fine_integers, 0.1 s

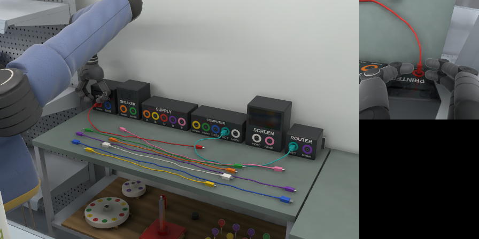R 741 305 60, -2 0 -100, -27 96 0, 25, tips 0 -24 158, 15 22 160, -15 25 160. Base. Camera -395 -1182 824, 68 60 -42, 65 -76 -2
74096,30504,6012,4233,-30899,-22,2464,0,-2364,15833,1517,2207,15969,-1517,2491,15987,0,0,0

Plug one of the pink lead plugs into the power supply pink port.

72885,28368,8005,5844,-30627,-6,2292,0,-2313,15823,1517,2173,15954,-1517,2191,15987,9,5,1
